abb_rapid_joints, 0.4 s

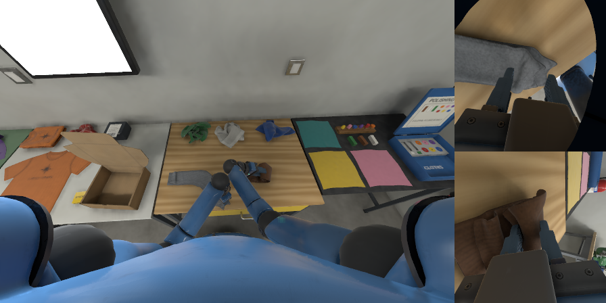R joints -28 13 69 -54 -101 18, 492 -199 848, 13 -82 -55, 6 -55 83, 30. L joints -35 -5 108 0 -103 -16, 343 28 841, 0 0 -100, -78 -63 0, 50. Torso joints 728. Base. Head 0 56. Camera 102 0 1642, 56 0 -83, 0 -100 0
T_ROB_R: MoveAbsJ [-27.7,13.5,69.4,-53.7,-101.2,18.3], vmax, fine, tool0;
T_ROB_R: g_MoveTo 30.3;
T_ROB_L: MoveAbsJ [-35.5,-4.8,108.1,0.1,-103.5,-15.7], vmax, fine, tool0;
T_ROB_L: g_MoveTo 50.2;
Set_torso [727.9];
Set_base [0.0,0.0,0.0];
Set_head [0.0,56.0];

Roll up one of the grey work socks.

T_ROB_R: MoveAbsJ [-27.0,10.5,84.0,-44.3,-103.6,12.0], vmax, fine, tool0;
T_ROB_R: g_MoveTo 36.3;
T_ROB_L: MoveAbsJ [-35.5,-4.8,108.0,0.1,-103.5,-15.7], vmax, fine, tool0;
Set_base [0.0,0.1,0.0];
